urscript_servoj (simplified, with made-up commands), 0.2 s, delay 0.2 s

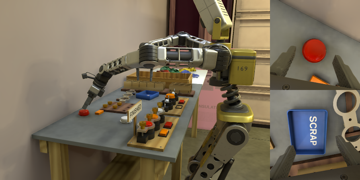R joints 109 39 -115 89 -75 79 -44, 497 -208 127, 0 0 -100, 100 -2 0, 79. L joints 95 25 -118 58 -98 50 56, 681 245 58, 50 12 -86, 24 -97 0, 72. Torso joints 410. Base. Camera 65 1339 417, 30 -93 -22, -95 -31 0
right: servoj([1.9103, 0.6793, -1.9997, 1.5476, -1.3006, 1.3713, -0.7701])
right: rq_move(72)
left: servoj([1.6538, 0.4393, -2.0668, 1.0081, -1.7163, 0.8656, 0.9761])
left: rq_move(87)
set_torso([0.410])
set_base([0.000, 0.000, 0.0000])

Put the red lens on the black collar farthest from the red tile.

left: servoj([1.5563, 0.3650, -2.0397, 0.8200, -1.6785, 0.8180, 0.8746])
set_base([0.000, 0.000, -0.0002])
